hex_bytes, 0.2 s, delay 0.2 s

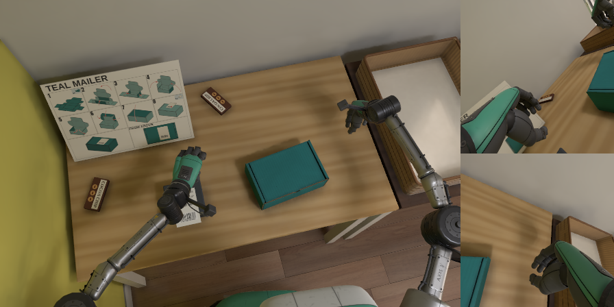R 377 1162 552, -10 96 -27, 10 28 95, 9, tips 15 35 124, 21 59 125, 4 59 125, -12 60 122, -27 62 109. L -95 1171 430, 12 89 43, -23 45 -86, 34, tips 15 -22 125, 21 -71 125, 4 -72 126, -13 -72 122, -27 -74 109. Base. Camera 2121, 0 93 37, 100 0 0

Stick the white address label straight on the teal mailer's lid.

800800800800800800E7A800800800800800800800800800800800800800800800800800800800800800A5C8008008008008008008008008008008008008008008007726CE8B7
